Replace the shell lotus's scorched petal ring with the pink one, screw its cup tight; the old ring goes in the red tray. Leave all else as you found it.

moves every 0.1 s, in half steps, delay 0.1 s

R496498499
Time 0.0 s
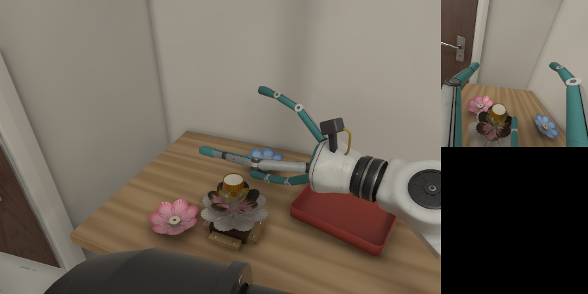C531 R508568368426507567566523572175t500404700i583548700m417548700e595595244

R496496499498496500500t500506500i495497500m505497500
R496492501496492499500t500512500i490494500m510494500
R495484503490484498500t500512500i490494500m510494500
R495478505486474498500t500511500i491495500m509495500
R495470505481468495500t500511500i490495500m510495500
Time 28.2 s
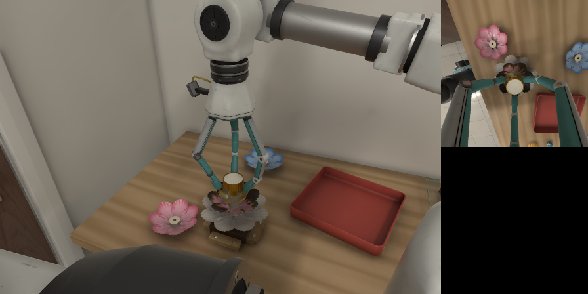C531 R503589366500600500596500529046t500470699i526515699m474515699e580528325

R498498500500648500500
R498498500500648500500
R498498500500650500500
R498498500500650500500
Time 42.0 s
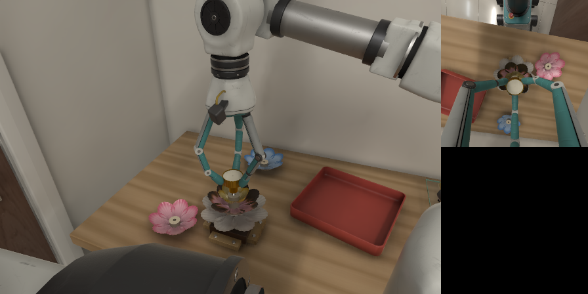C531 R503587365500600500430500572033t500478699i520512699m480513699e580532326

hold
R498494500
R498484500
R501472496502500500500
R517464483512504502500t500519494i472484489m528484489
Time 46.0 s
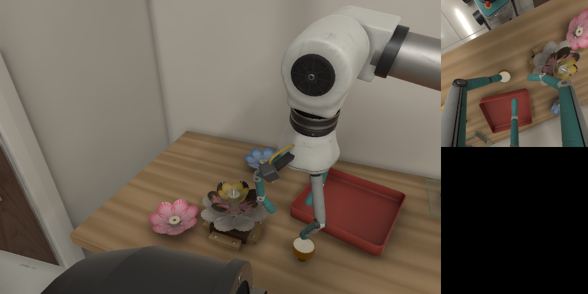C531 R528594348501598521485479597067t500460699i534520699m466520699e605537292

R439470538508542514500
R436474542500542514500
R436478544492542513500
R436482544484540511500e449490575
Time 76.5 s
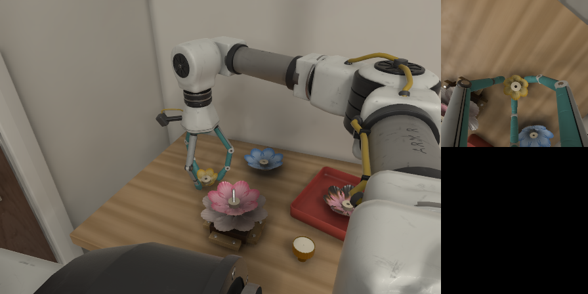C531 R486613400500600500540500592051t500468699i527516699m472516699e554541342

hold
R498486500m502499500
R498472498
R501448494508502501500
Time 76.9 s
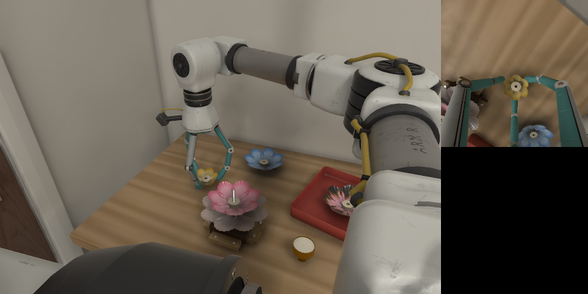C531 R486612400500600500540500592051t500468699i527516699m472516700e554541342

R505428485517502505500
R511410469527500509500
R520402453529500509500
R530406432525500508500
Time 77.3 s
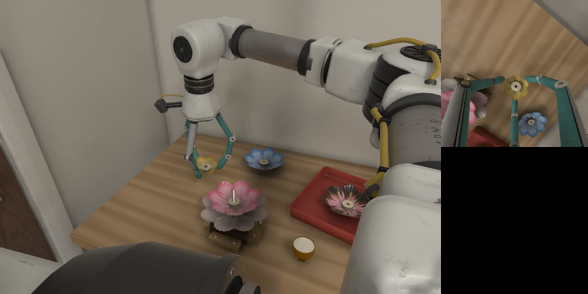C531 R487601398497599510540492591051t500468699i527516699m472516700e560536340

R536418417515500507500
R542434406499500504500
R547448402484500499500
R544462406468500497500
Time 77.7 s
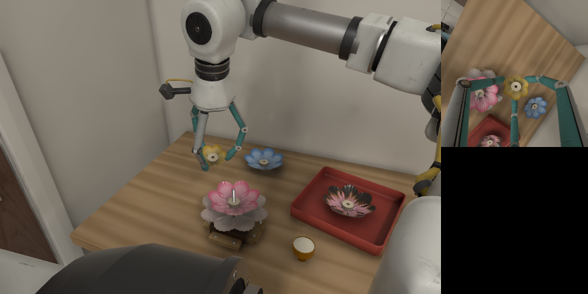C531 R493588385494598518541486590051t500468699i527516699m472516700e573530331

R541472414460500495500e521486481
R535486425460500495500i499499500e514496488
R531498436464500496500
R520512455472500497500
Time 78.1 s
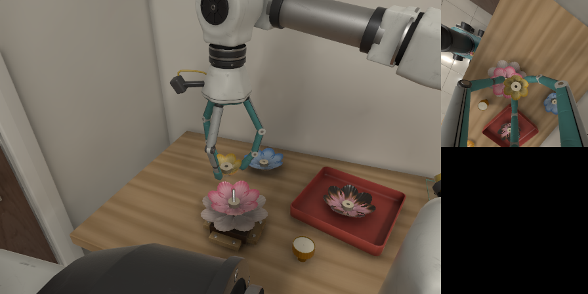C531 R500585370495600499541503591051t500468699i527516699m472516700e578528327

R513520472480500497500
R504518487
Rm502498499
hold
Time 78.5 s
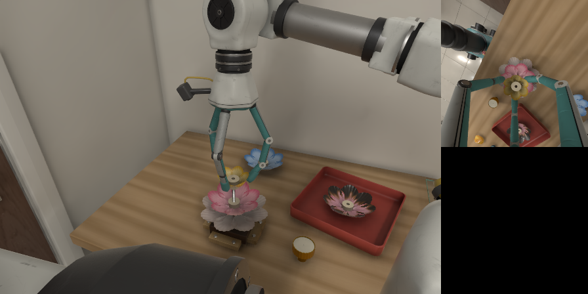C531 R503587365497599488541512590051t500468699i528516699m472516700e579530327

Ri498499500
Rm501500500
hold
R498500498
R498504498504500501500
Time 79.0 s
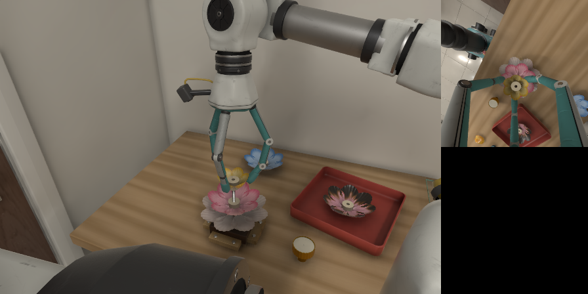C531 R503588365497599488541513590050t500469699i527516699m473516699e579530327

R498510498
R498514498
R498522498
R498532500
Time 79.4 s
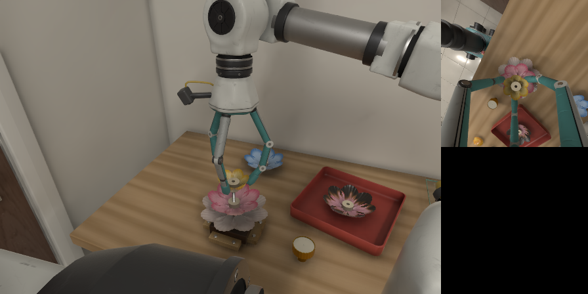C531 R503589365496599489541511591050t500469699i527516699m473516699e579531326

R498536500
R498534500
R498524498i499500500
Rt500499500i500500501m500500501
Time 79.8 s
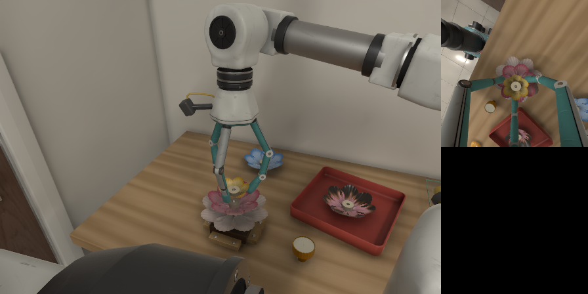C531 R503595365496599489541511591050t500469699i527516699m473516699e580534326

R496504497i501501500m499501500
Rt500498500i502501500m498501500
Rt500497500i502501499m498501499
Rt500497500i503501500m497501500
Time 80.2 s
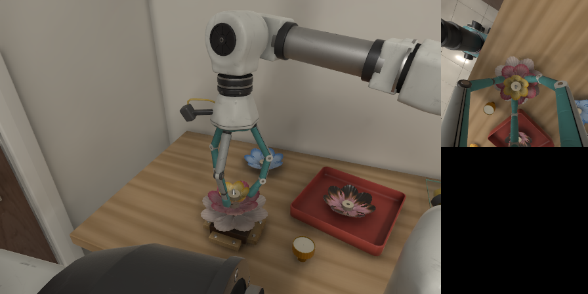C531 R503596365496599489541511591053t500468699i528517700m472517700e580535326

Rt500494500i505503500m495503500
hold
Ri503502500m497502500
hold
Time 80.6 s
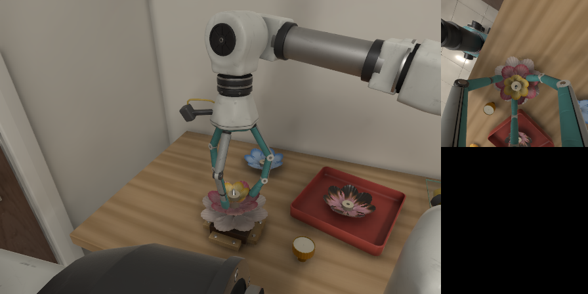C531 R503596365496599489541511591064t500461699i533519699m467519699e580535326

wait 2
R498482500t500504500i496497500m504498500
R500466498502498498500
R510454490510490500500t500504500i496497500m504497500
R522454477520482501500t500501500i498499500m502499500
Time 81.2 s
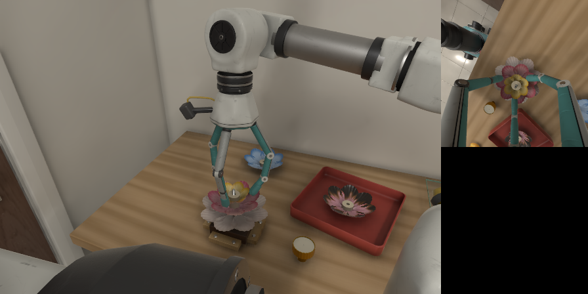C531 R503595365496599489541511591059t500464699i531518700m469518699e580534326

R536464466528474501500
R545478459531468499500t500501500i498499500m502499500
R550492458531464495500
R550500456530462493500m501499500
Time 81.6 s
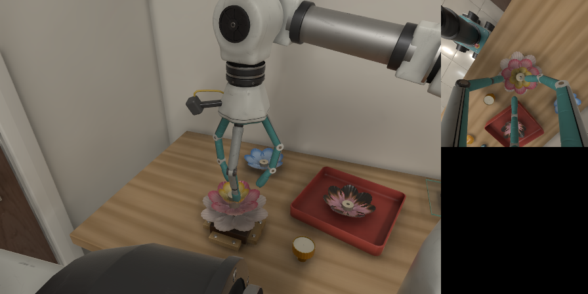C531 R508589362497600502529499596056t500465699i529517700m471517699e587531319

R550504456526462490500t500501500i498499500m502499500
R552506456520460489500t500502500i499500500m501500500
R554510456515458486500t500501500i498499500m502499500e551502424
R556514457507456485500t500501500i501500500m499500500
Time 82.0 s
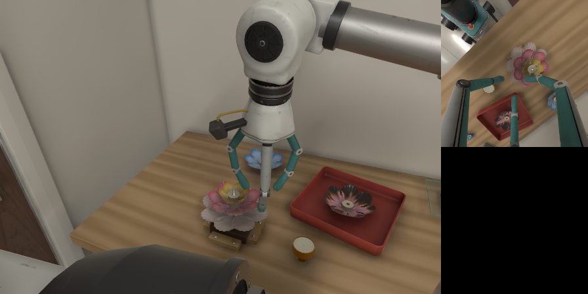C531 R517589356499598517508483598052t500467699i528516700m473516700e597532307

R554518458498456486500m499500500
R553524462490456488500i501501500
R550532466483456491500
R545540471479458494500
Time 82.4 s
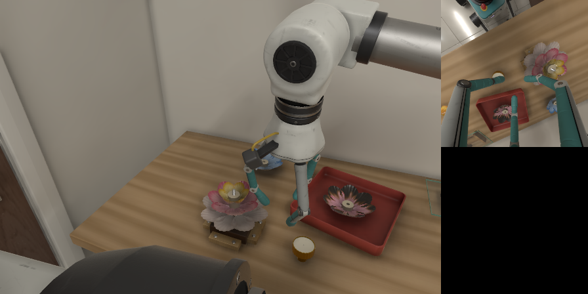C531 R526592349502598519482482597052t500468699i528516700m472516700e603533297

R536546478476462498500
R527550484476466500500
R516546491480474501500
R509538495484480501500
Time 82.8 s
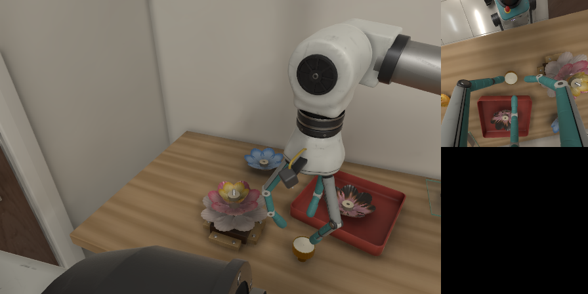C531 R533600345501600507461494592052t500468699i528516700m472516700e606537291

R503524496
hold
hold
R496498499
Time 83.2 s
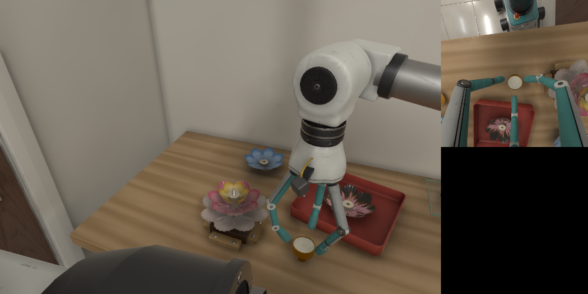C531 R534605343500600500453500588052t500468699i528516700m472516700e606540292

hold
hold
hold
R498514500500500498500
R498530500
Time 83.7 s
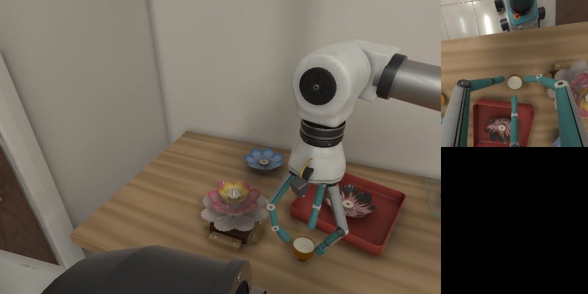C531 R534605344500600500453500588052t500468699i528516700m472516700e606540292

R498538498
R498534500
R496522497
hold
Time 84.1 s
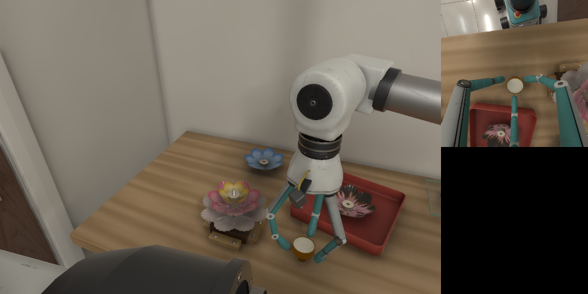C531 R534611344500600500453500588052t500468699i528516700m472516700e605542292

hold
R498498500t500502500i497498500m502499500
Rt500508500i493496500m507496500
Rt500511500i489494500m510494500
